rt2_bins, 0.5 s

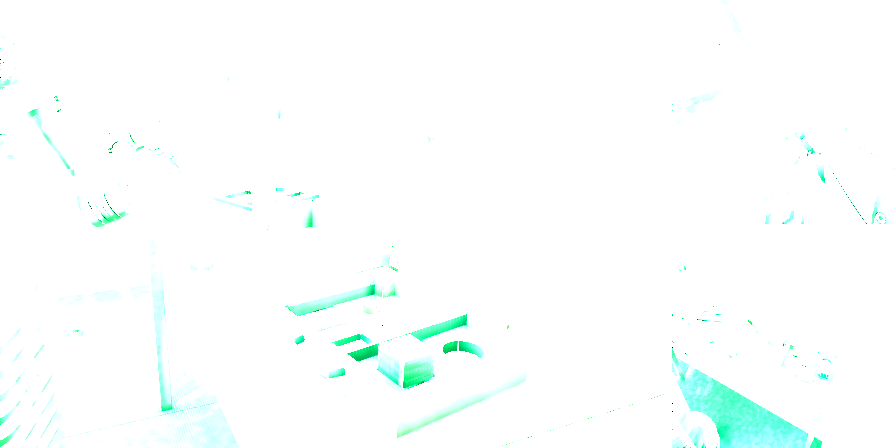R 495 -407 58, 17 -52 -84, 95 31 0, 59, tips 15 -4 125, 15 97 126, 6 43 74, -10 40 66, -21 39 59. Base. Camera -1239 -700 495, 95 -8 -31, -8 -100 2

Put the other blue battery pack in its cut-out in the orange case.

0 130 121 105 128 128 128 97 128 128 128 128 128 128 128 128 128 128 128 128 128 128 128 128 128 128
